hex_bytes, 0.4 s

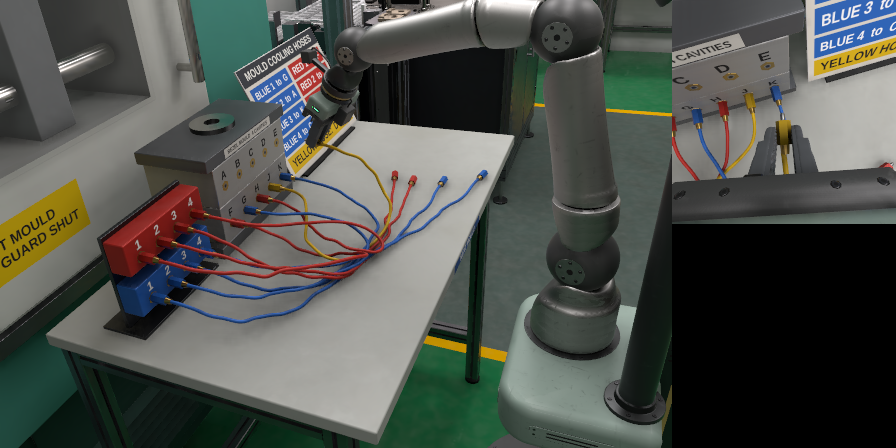R -81 503 1162, -41 86 29, 58 0 81, 16. Base. Camera 664, -4 52 85, 100 8 0

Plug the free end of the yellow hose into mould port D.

8F55AB9149148055F4FFF800800800
